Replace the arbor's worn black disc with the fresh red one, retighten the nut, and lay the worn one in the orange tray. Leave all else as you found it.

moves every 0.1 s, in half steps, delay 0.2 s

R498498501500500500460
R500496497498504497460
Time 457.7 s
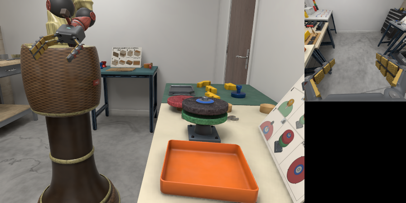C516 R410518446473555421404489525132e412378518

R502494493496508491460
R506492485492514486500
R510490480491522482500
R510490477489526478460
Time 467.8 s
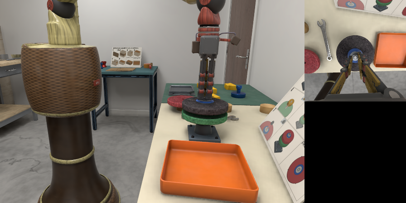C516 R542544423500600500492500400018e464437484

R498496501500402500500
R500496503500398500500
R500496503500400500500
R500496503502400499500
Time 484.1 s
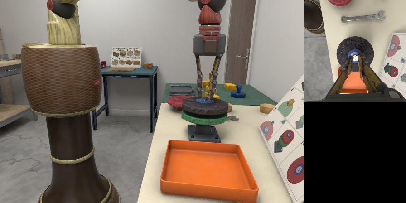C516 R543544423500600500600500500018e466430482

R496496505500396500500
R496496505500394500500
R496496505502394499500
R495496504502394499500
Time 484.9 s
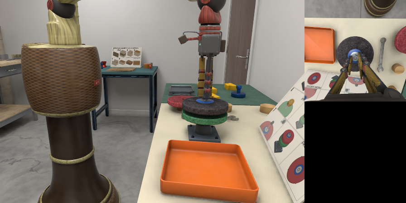C516 R543543423501600500496500600018e466430482

R495496504500394500500
R495496504500396500500
R495496504500396500500
R497496502500394500500
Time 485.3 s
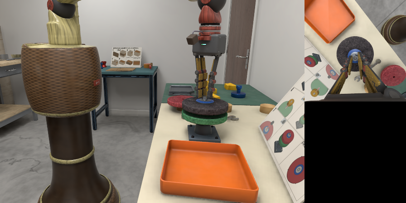C516 R543543423500600500425500566018e466430482

R497496502500394500500
R497496502500394500500
R497496502502394499500
R497496502502404499500
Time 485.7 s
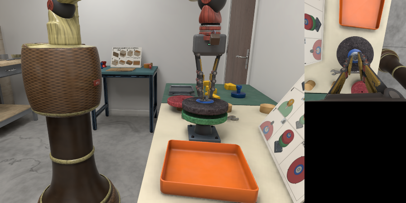C516 R543543423500600500400500492018e467430482

R497496502500444500500
R497496502499482498500
hold
hold
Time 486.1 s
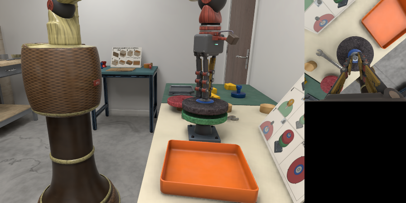C516 R543543423500600500425500434018e467430482

R498496504500500500510
hold
hold
hold
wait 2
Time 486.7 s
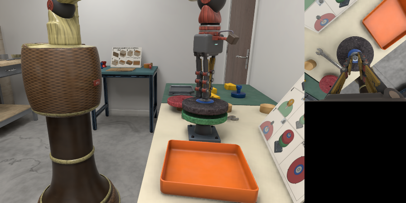C516 R543543423500600500426500433019e466430482

R498496501500510500500
R497496502500550500500
R497496502500588500500
R498494504498602501500
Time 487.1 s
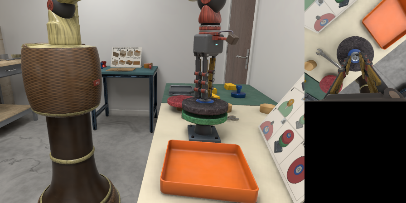C516 R543543423500600500421500439029e466430482

R498494504498604501500
R498496504498606501500
R497496502500606500500
R500496503500606500500
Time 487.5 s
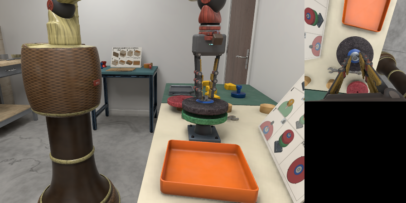C516 R543543423500600500400500502029e466430482

R500496503500606500500
R498496504498606501500
R497496502498606501500
R498494504500604500500
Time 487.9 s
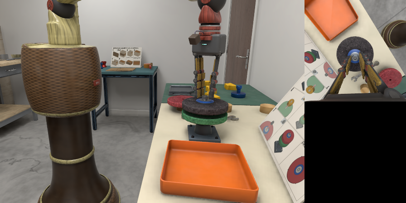C516 R543543423500600500432500574029e466430482

R497496502500604500500
R497496502500606500500
R498496504500606500500
R498494504500606500500
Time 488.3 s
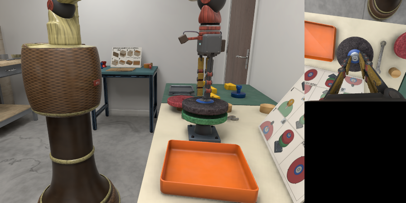C516 R543543423500600500516500599029e466430482

R498496504500606500500
R497496502500606500500
R497496502501606502500
R497496502500604503500
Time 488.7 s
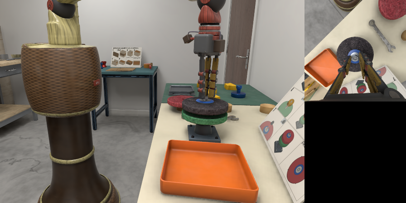C516 R543543423501600500582499557029e466429482

R498496504498604501500
R500494503500606500500
R498494504500606500500
R497496502498606501500
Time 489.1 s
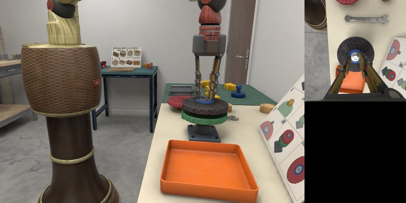C516 R543543423500600500600500490029e467430482

R498496504498606501500
R500496503500606500500
R498496504499594498500
R497496502500556500500
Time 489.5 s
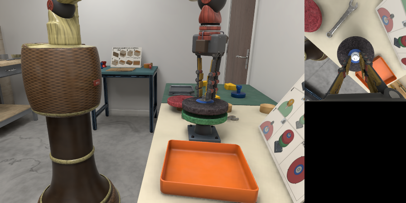C516 R543543423500600500561500421029e467430482

R498494504500518500500
hold
hold
R497496502500500500481
